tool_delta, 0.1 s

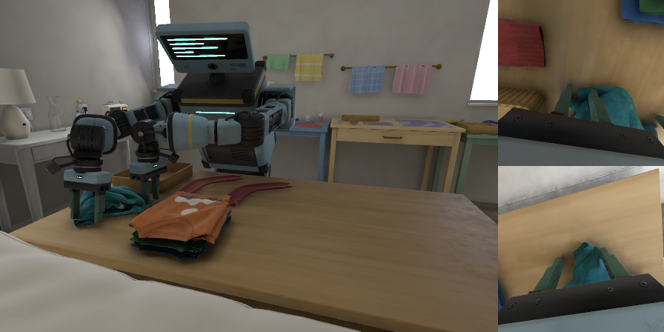R -434 331 687, -6 98 -20, -95 0 30, 70. L -308 335 828, -1 100 -1, -38 -1 -92, 31. Base. Camera 354, 0 27 96, 100 0 0

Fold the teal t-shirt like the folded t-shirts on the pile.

R500500502500500500500 L500500502500500500501
